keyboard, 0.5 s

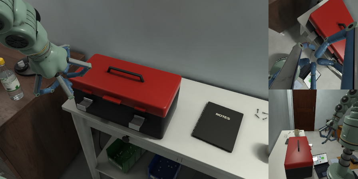R -208 446 530, 7 90 44, 90 13 -41, 9, tips 0 0 192, 15 -5 133, 9 13 133, -9 13 133, -15 -5 133. Camera 703, -1 67 75, 100 1 0

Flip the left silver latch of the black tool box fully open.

> a1 r13 s6
